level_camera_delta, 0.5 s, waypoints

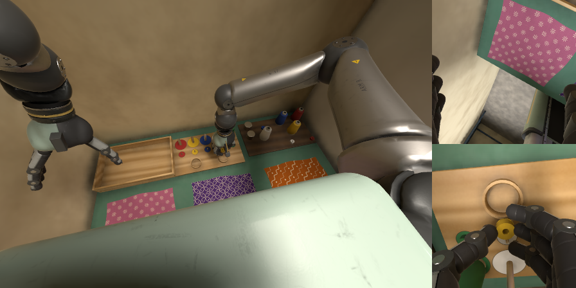R 33 614 327, 0 100 1, -98 0 -21, 16, tips 0 -16 145, 23 12 145, 0 18 147, -23 11 145. L -336 341 129, -22 91 -36, 82 37 43, 126, tips 0 76 145, 23 -74 147, 0 -74 147, -23 -74 147. Base. Head -12 60. Camera 1488, 0 87 50, 100 0 0

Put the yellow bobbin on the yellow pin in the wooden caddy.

R405499510500500500485t500505499i500500500m500492497r500501500 L500499500
